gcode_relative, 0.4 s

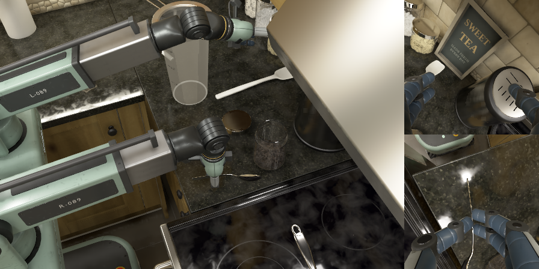R 567 -106 49, 6 20 -98, 28 94 21, 0, tips 0 -6 144, 12 7 146, -12 8 145. L 803 102 290, 84 14 -52, 44 -74 51, 103, tips 0 61 145, 12 -59 147, -12 -60 146. Camera 354 -750 1045, 18 61 -77, 94 -34 -5

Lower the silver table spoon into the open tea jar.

T1 G91 G1 X15.9 Y5.4 Z28.1 A4.6 B-1.4 C-7.0 S0.0
T2 G91 G1 X0.0 Y0.0 Z0.0 A0.0 B0.0 C0.0 S103.0
